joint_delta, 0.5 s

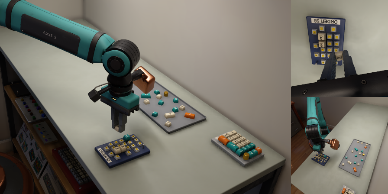R joints 45 2 100 0 77 -67, 499 -438 73, 1 0 -100, -37 93 0, 17. Camera 138 -1164 658, 45 73 -51, 87 -48 8

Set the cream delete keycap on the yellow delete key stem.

R560509503498488601483
